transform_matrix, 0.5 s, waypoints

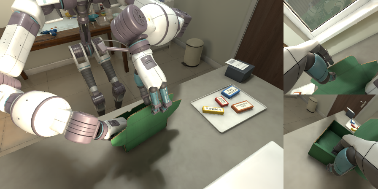R 735 -193 807, 0 -1 -100, -3 100 -1, 3, tips 22 42 153, 30 67 154, 6 66 154. L 828 -90 1046, 9 0 -100, -100 2 -9, 28, tips 21 -33 153, 30 -82 154, 6 -83 154. Base. Camera 1101 -300 1420, -61 39 -69, 58 82 -5
right matrix: -0.999 -0.033 0.003 0.735 -0.033 0.999 -0.007 -0.193 -0.003 -0.007 -1.000 0.807; gripper: 0.003; thumb: 0.022 0.042 0.153; index: 0.030 0.067 0.154; middle: 0.006 0.066 0.154
left matrix: -0.016 -0.996 0.092 0.828 -1.000 0.016 0.000 -0.090 -0.002 -0.092 -0.996 1.046; gripper: 0.028; thumb: 0.021 -0.033 0.153; index: 0.030 -0.082 0.154; middle: 0.006 -0.083 0.154
base: 0.000 0.000 0.000

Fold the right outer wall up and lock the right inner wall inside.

right gripper: 0.000; thumb: 0.023 0.065 0.145; index: 0.029 0.053 0.148; middle: 0.007 0.056 0.149
left matrix: -0.016 -0.996 0.092 0.828 -1.000 0.016 0.001 -0.090 -0.002 -0.092 -0.996 1.045; gripper: 0.016; thumb: 0.022 -0.041 0.153; index: 0.030 -0.075 0.154; middle: 0.006 -0.076 0.154
